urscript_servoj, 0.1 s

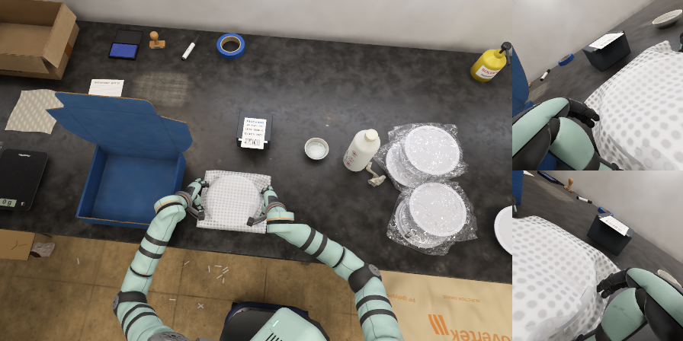R joints 56 11 -49 89 43 -94 100, 526 77 18, 0 26 -97, 100 0 0, 70, tips 13 -2 104, 18 81 105, 3 81 105. L joints 23 40 -4 107 67 -86 52, 527 279 25, 1 -26 -97, -100 0 -1, 71, tips 13 3 105, 18 -81 105, 4 -80 105. Torso joints 211. Base. Camera 189 60 1185, 36 4 -93, 11 -99 0
servoj([0.9711, 0.1993, -0.8611, 1.5617, 0.7419, -1.6484, 1.7478]) # right
rq_move(33) # right
set_thumb([0.013, -0.002, 0.104]) # right
set_index([0.018, 0.081, 0.105]) # right
set_middle([0.003, 0.081, 0.105]) # right
servoj([0.4013, 0.6916, -0.0779, 1.8701, 1.1642, -1.5038, 0.9082]) # left
rq_move(32) # left
set_thumb([0.013, 0.003, 0.105]) # left
set_index([0.018, -0.081, 0.105]) # left
set_middle([0.004, -0.080, 0.105]) # left
set_torso([0.211])
set_base([0.000, 0.000, 0.0000])

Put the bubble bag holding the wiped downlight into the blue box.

servoj([0.9727, 0.1988, -0.8602, 1.5603, 0.7430, -1.6488, 1.7474]) # right
set_thumb([0.012, -0.001, 0.104]) # right
set_middle([0.003, 0.080, 0.105]) # right
servoj([0.4015, 0.6865, -0.0839, 1.8632, 1.1590, -1.5022, 0.9066]) # left
rq_move(34) # left
set_thumb([0.012, 0.002, 0.104]) # left
set_index([0.017, -0.080, 0.105]) # left
set_middle([0.004, -0.081, 0.105]) # left
set_base([0.000, 0.000, 0.0004])
